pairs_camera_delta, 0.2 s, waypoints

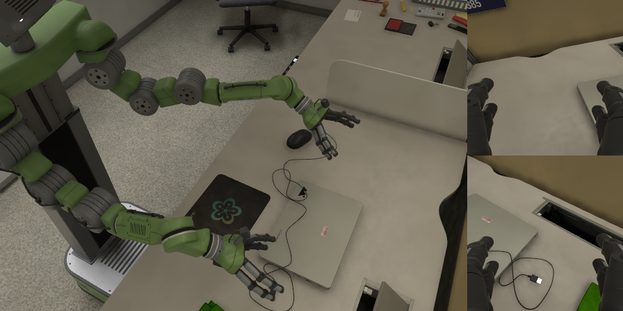R 92 275 964, 86 38 34, 4 61 -79, 126, tips 18 -74 147, 18 74 147, -18 74 147, -18 -74 147. L 350 -56 1250, 77 64 0, -59 71 -40, 126, tips 18 74 147, 18 -74 147, -18 -74 147, -18 74 147. Camera 1075, -5 -67 -74

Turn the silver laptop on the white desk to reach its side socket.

R: position x=+1 y=+13 z=+15 thumb thumb_x=+0 thumb_y=+0 thumb_z=+0 index index_x=+0 index_y=+0 index_z=+0 middle middle_x=+0 middle_y=+0 middle_z=+0 ring ring_x=+0 ring_y=+0 ring_z=+0 | L: position x=+1 y=+13 z=+15 rotation rx=+0.1 ry=-0.3 rz=+0.0 index index_x=+0 index_y=+0 index_z=+0 middle middle_x=+0 middle_y=+0 middle_z=+0
